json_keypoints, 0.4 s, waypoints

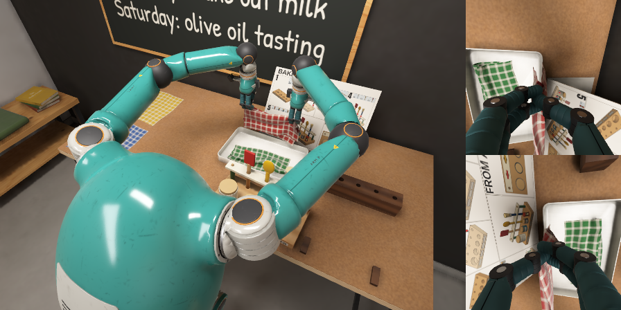R 640 -141 187, 19 0 -98, -98 -5 -19, 0, tips 0 1 142, 12 0 142, -12 11 147. L 634 54 187, 19 0 -98, 98 4 19, 0, tips 0 -5 140, 12 -9 145, -12 -6 144. Base. Camera -194 -345 828, 61 35 -71, 50 -87 0
{"right": {"points": [616.7, -141.6, 304.4, 649.4, -140.6, 188.5, 629.8, -141.6, 184.7], "thumb": [0.0, 0.7, 141.6], "index": [11.5, -0.1, 142.3], "middle": [-11.5, 10.9, 146.6]}, "left": {"points": [610.5, 54.3, 305.1, 643.5, 54.6, 189.3, 623.9, 53.7, 185.4], "thumb": [0.0, -5.1, 140.4], "index": [11.5, -9.1, 144.8], "middle": [-11.5, -6.2, 143.8]}, "base": [0.0, 0.0, 0.000]}

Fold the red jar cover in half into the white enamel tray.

{"right": {"points": [616.6, -140.9, 304.6, 649.3, -140.0, 188.7, 629.7, -141.0, 184.9], "thumb": [0.0, 19.0, 129.3], "index": [11.5, -10.2, 136.8], "middle": [-11.5, -12.5, 134.8]}, "left": {"points": [610.3, 55.0, 305.1, 643.4, 55.1, 189.3, 623.8, 54.3, 185.5], "thumb": [0.0, -21.3, 128.9], "index": [11.5, 7.5, 136.1], "middle": [-11.5, 8.3, 136.2]}, "base": [0.6, -17.7, 0.001]}
